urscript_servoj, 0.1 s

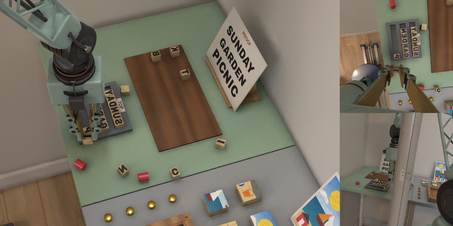R joints -35 23 130 0 27 -38, 476 317 86, 0 0 -100, 96 -28 0, 23. Torso joints 16. Camera 397 -495 1274, 20 55 -81, 94 -33 1
servoj([-0.6192, 0.4030, 2.2728, -0.0033, 0.4659, -0.6692])
rq_move(222)
set_torso([0.016])

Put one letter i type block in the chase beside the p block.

servoj([-0.6582, 0.4348, 2.2112, -0.0043, 0.4958, -0.7428])
rq_move(238)
